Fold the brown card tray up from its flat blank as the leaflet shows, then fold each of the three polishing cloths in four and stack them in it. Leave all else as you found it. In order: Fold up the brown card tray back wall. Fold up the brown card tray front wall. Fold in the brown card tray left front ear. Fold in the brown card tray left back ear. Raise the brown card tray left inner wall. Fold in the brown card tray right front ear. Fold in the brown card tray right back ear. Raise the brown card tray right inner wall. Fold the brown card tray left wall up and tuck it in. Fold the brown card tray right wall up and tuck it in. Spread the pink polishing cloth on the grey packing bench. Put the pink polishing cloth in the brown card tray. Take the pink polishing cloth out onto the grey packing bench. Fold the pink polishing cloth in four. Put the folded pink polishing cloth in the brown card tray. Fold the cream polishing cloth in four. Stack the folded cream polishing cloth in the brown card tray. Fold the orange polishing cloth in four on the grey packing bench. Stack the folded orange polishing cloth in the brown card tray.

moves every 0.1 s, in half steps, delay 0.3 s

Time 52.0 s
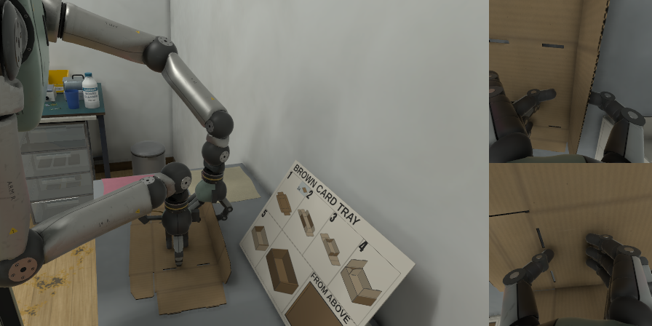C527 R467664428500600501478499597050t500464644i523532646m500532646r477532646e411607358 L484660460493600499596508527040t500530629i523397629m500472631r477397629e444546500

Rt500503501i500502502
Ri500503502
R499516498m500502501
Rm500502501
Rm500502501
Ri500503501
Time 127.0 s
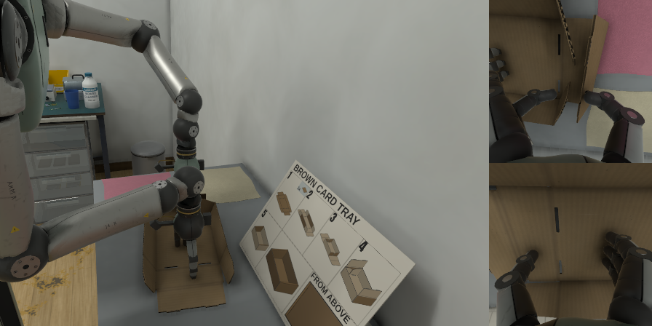C527 R475664425500600501470499595105t500438645i523561647m500561647r477560647e412608361 L465653481503599488479512597038t500528628i523397629m500472630r477399631e422538534

Rm500498500 L486488542481500495500
Rt500508502 L486488536478500496500t500501500
L488488530478500496500t500502500
Ri500494502 L491488526479500494500
L496492515487500496500
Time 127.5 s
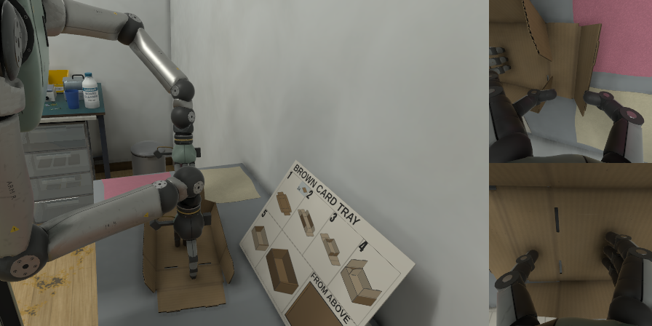C527 R475664425500600501470499595105t500438645i523561646m500560647r477560647e411608361 L461650494507594467480533592038t500528629i523397629m500472630r477399631e406536545

L499498504
hold
hold
hold
hold
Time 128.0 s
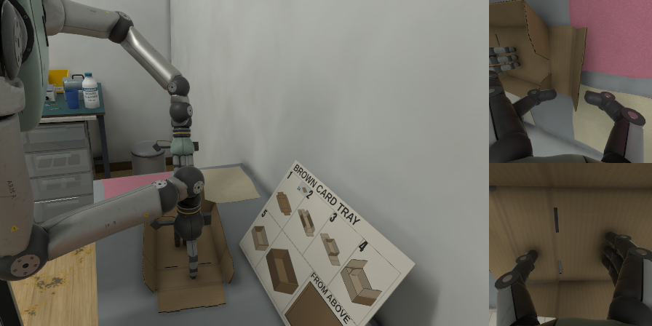C527 R475664425500600501470499595105t500437645i523560646m500560646r477560647e411608361 L460648497509591460481541589039t500530629i523397629m500472630r477399631e399536549

L499502498
Rm500499501
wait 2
Lt500502502i500501501m500498502r500498498
Lt500509510i500508507m500488511r500505504
Lt500525517i500518513m500471517r500511509
Lt500537516i500521514m500465515r500518512
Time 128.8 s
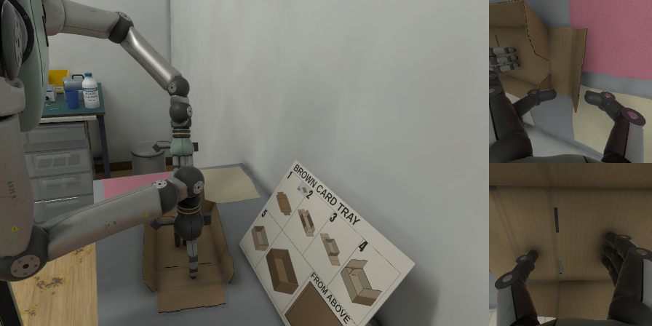C527 R475664425500600501470499595105t500437645i523560647m500560647r477560647e411608361 L460649496509591460481541589041t500530629i523398629m500471631r477400631e399536549

Rm500499500 Lt500536508i500522512m500470507r500521511
hold
Lt500513497m500489498
Rm500500501 Lt500506498m500494499
Lt500503499
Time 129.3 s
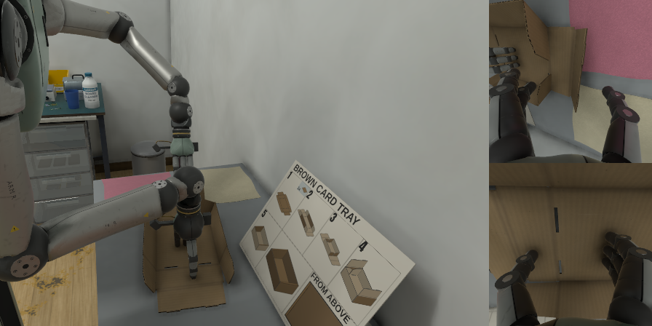C527 R475664425500600501470499595105t500437645i523560646m500560647r477560647e411608361 L460649496509591460481541589120t500570646i523423646m500432648r477423646e399536549

L500500500498500501500t500497500i500504500m500504500r500504500
L499502502496500501500t500493500i500508500m500509500r500507500
L499504504494500498500t500489500i500510500m500511500r500510500
Rm500499500 L498506506494500498500t500489500i500511500m500510500r500510500
Rt500508501m500499500 L496506505494500498500t500491500i500510500m500510500r500511500
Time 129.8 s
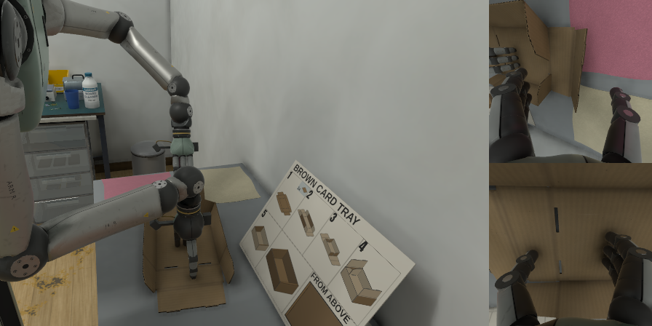C527 R475664425500600501470499595105t500438645i523561647m500560647r477560647e411608361 L459649497509591459480542589123t500572645i523429647m500431647r477430647e399536549

Rm500500499 L497504503492500498500t500493500i500511500m500511500r500511500
L497504503492500498500t500494500i500511500m500511500r500511500
L499504504494500498500t500494500i500511500m500511500r500511500
L499506504494500500500t500493500i500511500m500511500r500511500
Rm500500501 L497504503494500500500t500493500i500511500m500511500r500511500
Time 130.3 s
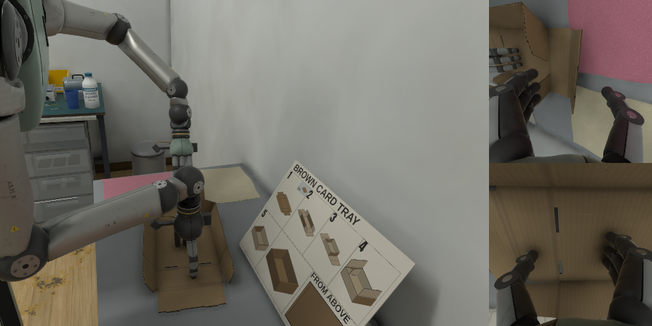C527 R475664425500600501470499595105t500438645i523561646m500560646r477560647e411608361 L459650498510588453481548586094t500559646i523446647m500447647r477446647e396538549

Ri500494503 L497504503494498498500t500492500i500511500m500511500r500511500
L496504505492498498500t500491500i500512500m500511500r500511500
Rt500508502 L499506504494500498500t500490500i500511500m500510500r500511500
L501506498t500490500i500505500m500505500r500505500
L504506495t500490500i500504500m500504500r500505500
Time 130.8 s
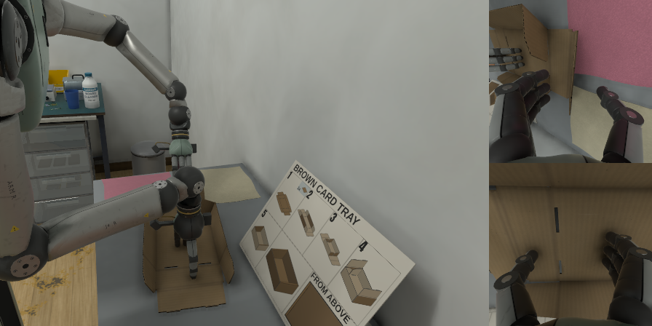C527 R475664425500600501470499595105t500438645i523561647m500561647r477560647e411608361 L458652500512584447481554582067t500549646i523463647m500464647r477463647e394539550

Ri500494502 L502506494t500491499
L502506494t500490499
L502506494i500505499m500505499r500505499
Rm500500499 L502506494t500499500i500501500m500500499r500500499
L502506492t500498500
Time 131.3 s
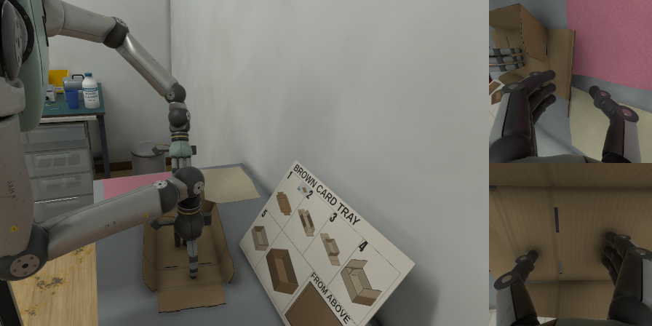C527 R475664425500600501470499595105t500437645i523561647m500560647r477560647e411608361 L458653499512584447482555582050t500537645i523469647m500469647r477469647e395541549

L502506492t500498500m500498500r500498500
Rt500508503 L502506494i500499500
Rm500500501 L502506494
L502504494
L502504494t500497500i500504500m500503500r500503500
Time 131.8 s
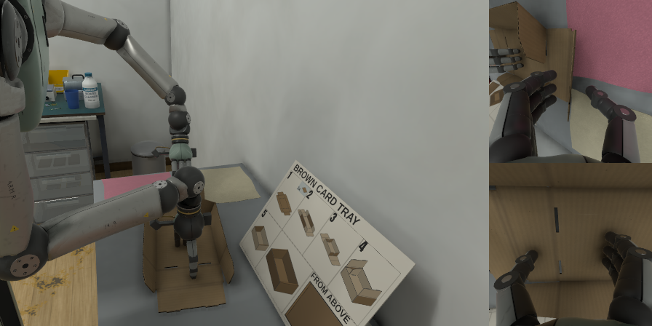C527 R475664425500600501470499595105t500437645i523560647m500560646r477560647e411608361 L458655498512584447482555582046t500533645i523470647m500470646r477469646e396542549

Rt500508502i500495502 L502506494t500495500i500505500m500505500r500505500
L502506494t500495500i500505500
Rt500508501 L501506496t500495500i500505500m500505500r500505500
L501506496t500499500i500501500m500500501r500500501
L502504494t500492498i500505499m500504499r500504499
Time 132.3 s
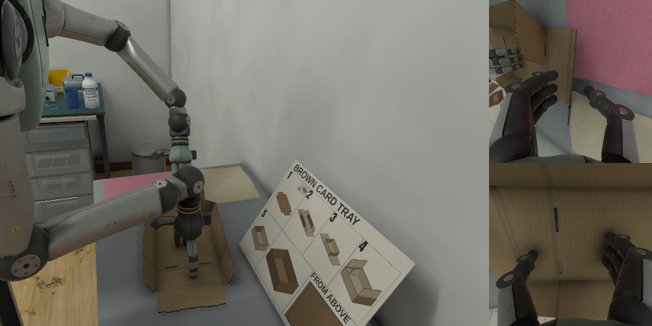C527 R475664425500600501470499595105t500437646i523560647m500561647r477560647e412608361 L458657497512584447482554582037t500529645i523474647m500474646r477474646e397543548

L502504494t500499500i500501500m500501500r500501500
Rm500499499 L502506494t500496499i500502499m500503499r500503499
L502504494t500490497i500506499m500506499r500506499
Lt500499500i500501500m500501500r500500501
Ri500495501 Lt500494499i500503500m500503500r500503500
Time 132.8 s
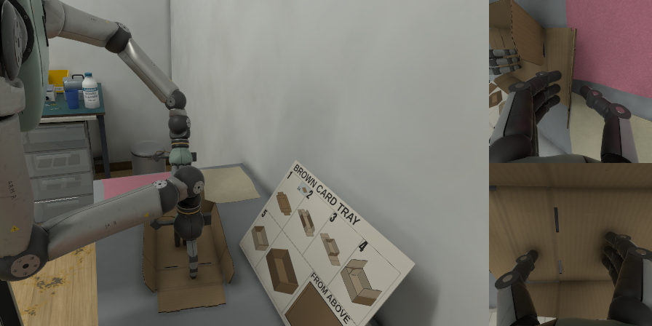C527 R475664425500600501470499595106t500437645i523560647m500561647r477560647e411608361 L458658496512584447482554582030t500525644i523477646m500476646r477476646e397544547

Rm500501500 Lt500505502i500497501m500498501r500498501
hold
Ri500495502
hold
Rm500501501 L502498499
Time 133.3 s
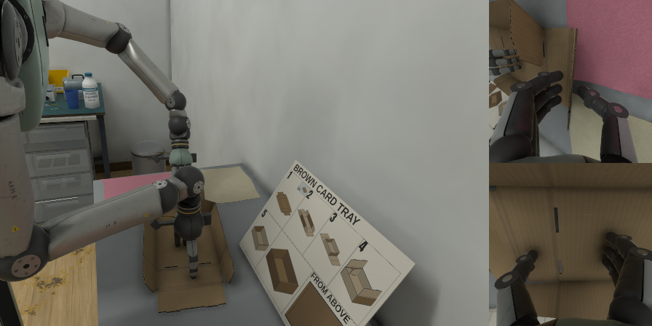C527 R475664425500600500470500595105t500437645i523561646m500560646r477560646e412608361 L458658496512584447482554582026t500522644i523479646m500478646r477478647e397544547

Rt500507501
hold
Ri500494503
hold
Lt500498500i500502500m500502500r500502500
Lt500495500i500505500m500505500r500505500
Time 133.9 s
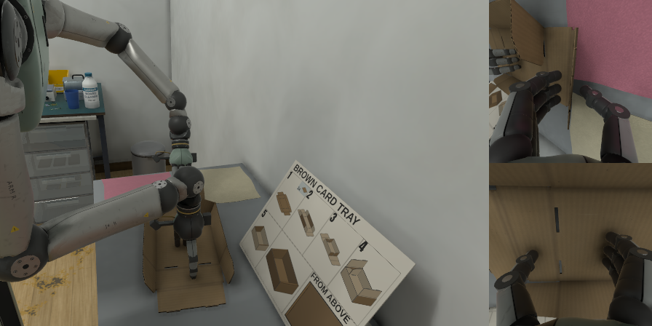C527 R475664425500600501470499595105t500438645i523561646m500561646r477560646e411608361 L459658496512584447482554582029t500524645i523478647m500478647r477477647e397544547

Rt500507502
Lt500495500i500505500m500505500r500505500
Lt500495500i500505500m500505500r500505500
Rt500507502i500494502 Lt500495500i500505500m500505500r500505500
Lt500495500i500505500m500505500r500505500
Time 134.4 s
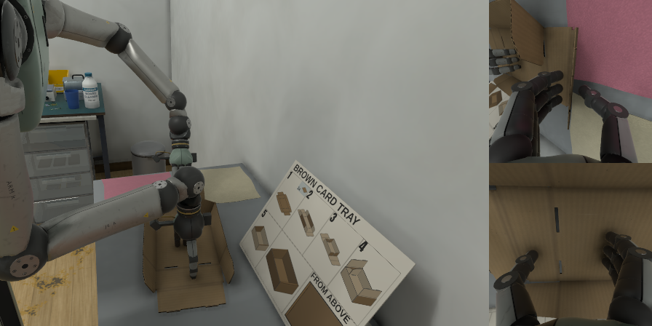C527 R475664425500600501470499595105t500438645i523561647m500560647r477560647e411608361 L459658496512584447482554582020t500520645i523482647m500482647r477482647e397544547

Lt500495500i500505500m500505500r500505500
Lt500495500i500505500m500505500r500505500
Lt500495500i500505500m500505500r500505500
Lt500495500i500506500m500505500r500506500
Lt500495500i500506500m500505500r500506500
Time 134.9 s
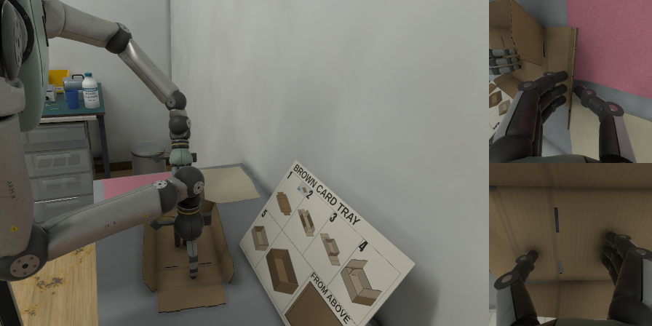C527 R475664425500600501470499595105t500438645i523561647m500560647r477560647e411608361 L459658496512584447482554582008t500514645i523488647m500488647r477488647e397544547

Rt500507502 Lt500499500i500501500m500501500r500501500
Lt500492496i500504498m500504498r500503498
Lt500484492i500507496m500507496r500507496
Lt500479488i500511494m500510494r500510494
Ri500494501m500502499 Lt500481489m500510495r500510495
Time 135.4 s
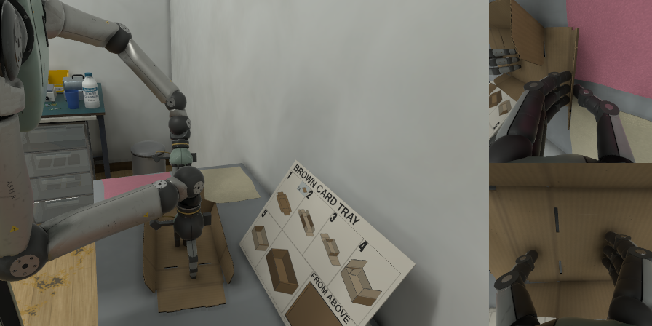C527 R475664425500600501470499595105t500437645i523560647m500560647r477560647e411608361 L459658496512584447482554582001t500511646i523493648m500493647r477493647e397544547

Lt500481490i500511495m500511496r500510496
L501494496504500501500
Rm500502500 L502488494508500502500
Ri500494502 L502482492512500501500m500511495
L503478490516500502500e512478501
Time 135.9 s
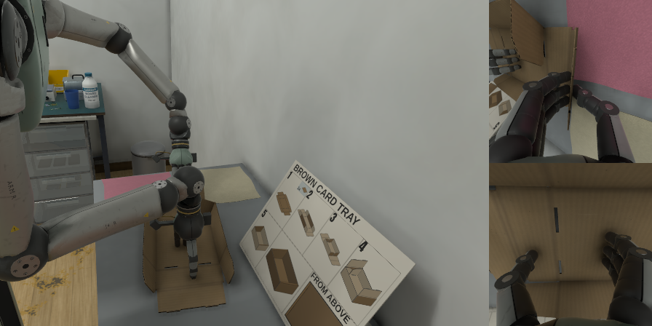C527 R475664425500600501470499595105t500437645i523560646m500560646r477560646e412608361 L459658495511584447481554582000t500509644i523493646m500494646r477494646e398544547

Rm500502500 L504474487519500505500e519472499
L504472485521500506500e524474496
L503470480521500506500e527478493
L504470478523500506500e534476489
Ri500494503m500502501 L504470476523500506500
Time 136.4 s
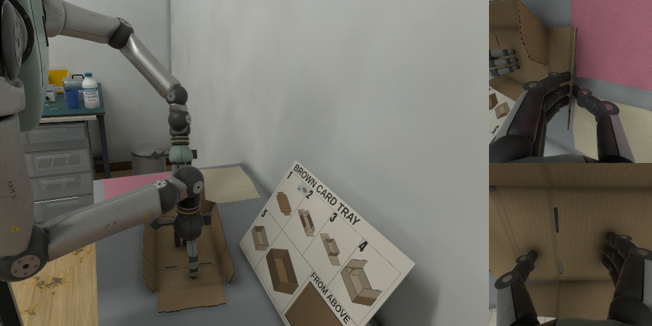C527 R475664425500600501470500595105t500437645i523561646m500560646r477560646e412608361 L459652493509591461480540589000t500509644i523493646m500494647r477494647e401539547

L506472472523500506500
Rr500500501 L506474471523500506500
Rm500502500r500501500 L506476471524500504500
Rr500501500 L507478469524500504500
Rr500500499 L507480467523500506500
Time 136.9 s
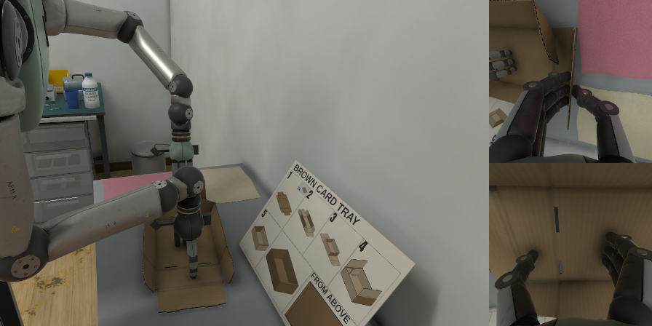C527 R475664425500600501469499595105t500438645i523561647m500561647r477560647e411608361 L461646487505598478478522595000t500509644i523493646m500494647r477494647e412534542

L508482465523500506500
Rr500499500 L508484463523500506500
L508484463521500506500
L508486465522500504500
Rt500506502i500493502 L507490469520500503500e551494435
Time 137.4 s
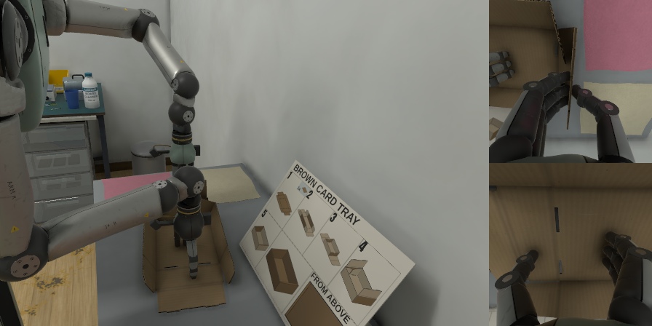C527 R475664425500600501469499595105t500438645i523561647m500561647r477561646e411608361 L463641478499600502478498597000t500509644i523493646m500494647r477494647e429531529

L504492472515500504500e544494438
L504494478512500503500e532492453
L502494484508500502500e522492465
Rt500506501m500502499 Le514490479
L499494496502502501500
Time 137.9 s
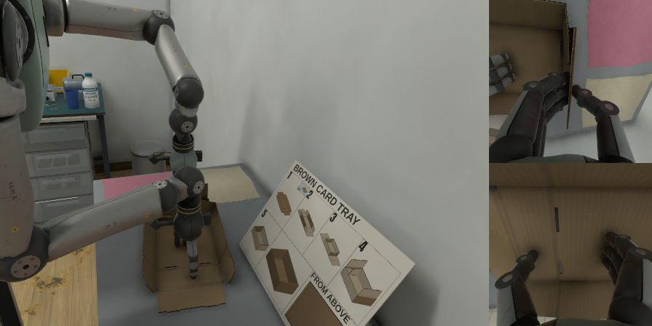C527 R475664425500600501469499595105t500438645i523561647m500561647r477560647e411608361 L464640472496599517478483596000t500509644i523493646m500494647r477494647e441530513

hold
Ri500493502m500499500
hold
Rr500501500
L499496498498500499500
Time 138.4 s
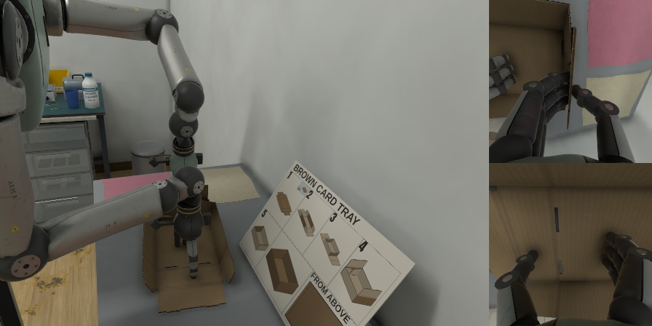C527 R475664425500600501469499595106t500438645i523561646m500562646r477560647e411608361 L465640470496598520479480596000t500509644i523493647m500494647r477494647e442529511

L495500509490500499500
L492504523480500497500
L488506536476500496500
L486508542472500494500e433498583
Ri500492502 L488512542471500494500
Rm500499500 L489514540472500494500
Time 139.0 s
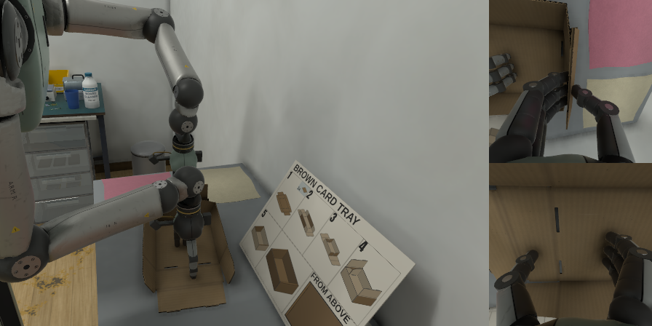C527 R475664425500600501469499595106t500438645i523561646m500561646r477561647e412608361 L464641475498600509478491597000t500509644i523493647m500494647r477494647e435529522

L490514535476500496500
L493514527481500495500
Rm500499501 L496508515488500497500
hold
hold
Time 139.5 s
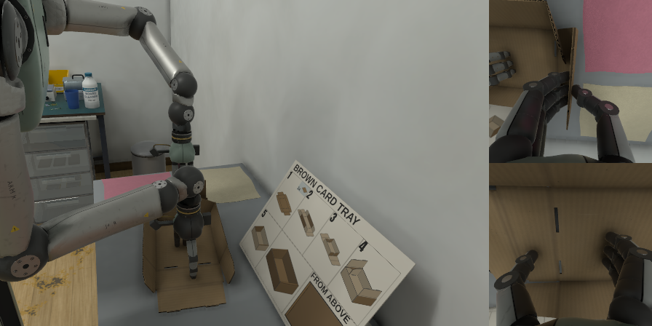C527 R475664425500600501469499595106t500437645i523561646m500561646r477560647e411608361 L461644484503599486478514597000t500509644i523493647m500494647r477494647e418531539

hold
Ri500492503 L501496498
hold
Lr500511495
hold
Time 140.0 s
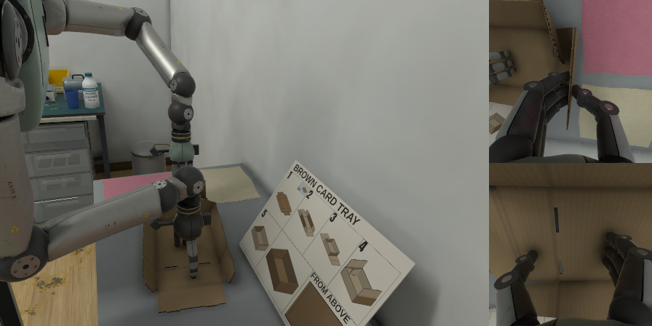C527 R475664425500600501469499595106t500437645i523561646m500561647r477561647e411608361 L461644485503599484478516596000t500509644i523493647m500494647r477494647e416531540

Rt500507502 L500502500t500484492i500510496m500510496r500509496
Lt500493497i500504498m500504498r500504498
Lt500501500i500499500m500499500r500499500
Rm500499500 L501498498
Lt500501500i500499500m500499500r500499500
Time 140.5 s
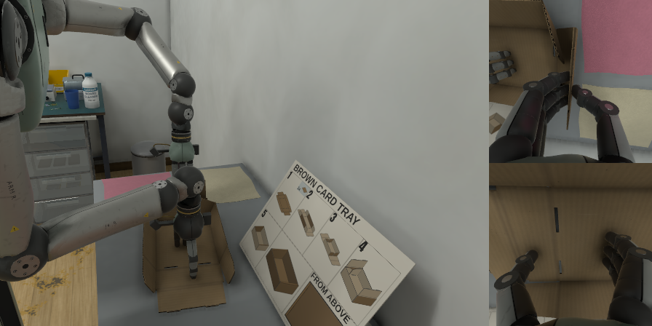C527 R475664425500600501469499595105t500437645i523560647m500561647r477561647e411608361 L461645485503599484478516596000t500509644i523493647m500494647r477494647e416532540

hold
Lt500502500i500498500m500498500r500498500
Ri500493502m500499500 Lt500506500i500494500m500493500r500493500
Lt500512500i500491500m500490500r500490500
Lt500513500i500488500m500488500r500488500
Rt500508502 Lt500513500i500488500m500488500r500488500
Lt500511500i500488500m500489500r500488500
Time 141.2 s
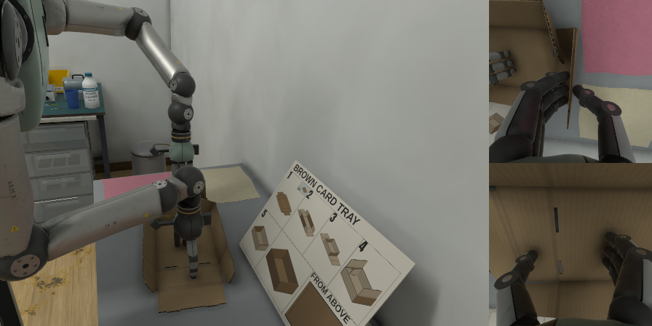C527 R475664425500600501469499595105t500437645i523560647m500560647r477561647e411608361 L461644485503599484478516596014t500517645i523485647m500485647r477485647e416531540

Lt500507500
hold
hold
hold
hold
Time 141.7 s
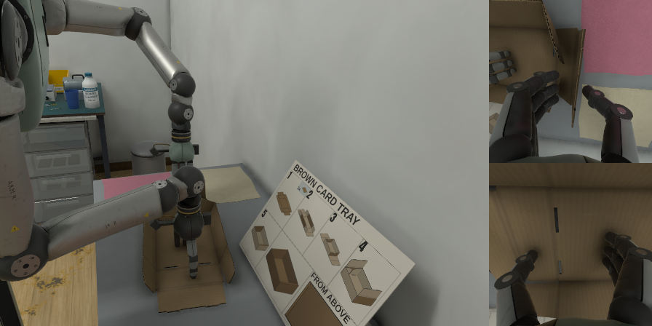C527 R475664425500600501469499595105t500437645i523560646m500560647r477561647e411608361 L461644485503599484478516596039t500529645i523472647m500473647r477472647e416531540

L500494500
L499488502
L499488502
hold
Rt500509502
hold
R492534492
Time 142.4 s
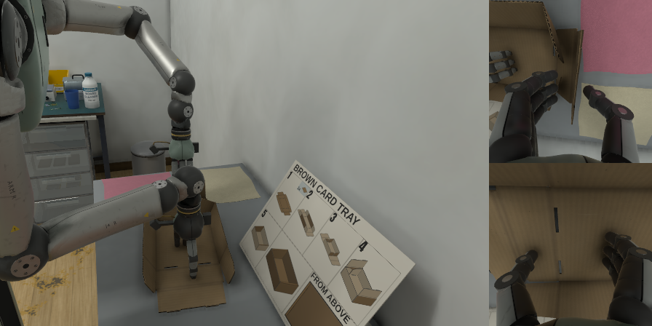C527 R475664425500600501469499595105t500437645i523560646m500560647r477561647e411608361 L461643486503599484478516596039t500530645i523472647m500472647r477472647e415530541

R491512493i500494503 L501494498
R490484493m500499501 L500488500
R491456495i500493502 L500482500
R495434496t500498500i500500499m500501500 L496480499
R496438476t500494499i500504498 L496482501
R497450449i500505498 L496484501
R499458435i500504499 L498486501
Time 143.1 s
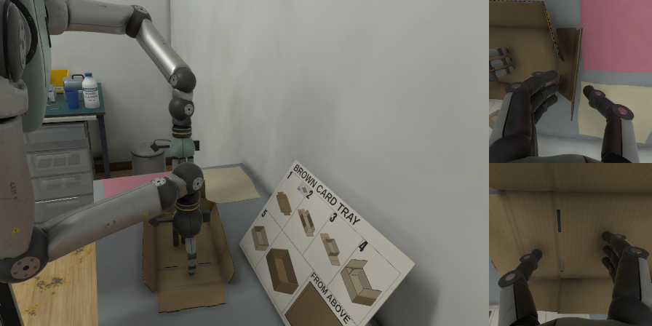C527 R474658424500600500469500595097t500445647i523555649m500560647r477561647e411608360 L461640486503599484478516596039t500530645i523472647m500472647r477472647e415529542

R498462431t500497499 L498486499
R498462431 L498484499
R498462433498500499500 L498484501
R498474456 L498490501
R499490481
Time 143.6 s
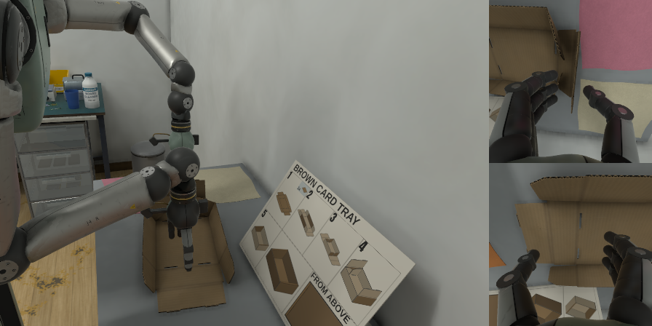C527 R473644408500600500469500595104t500439645i523560647m500561647r477561647e402607357 L461635487503599484478516596039t500530645i523472647m500472647r477472647e413526543

hold
L501500498
hold
R500500500501500498500
R511496505502500492500
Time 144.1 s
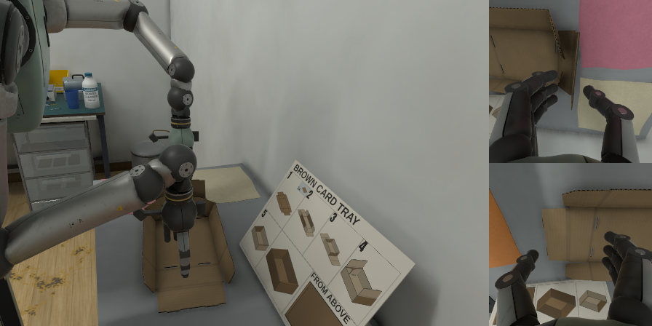C527 R473641403500600500469500595105t500438645i523560647m500561647r477561647e400607356 L461634487503599484478516596039t500530645i523472647m500472647r477472647e413525543

R525490515502500486500
R543484524504498478500
R554478536509496469500
R562470546512494464500
R563462559515492461500
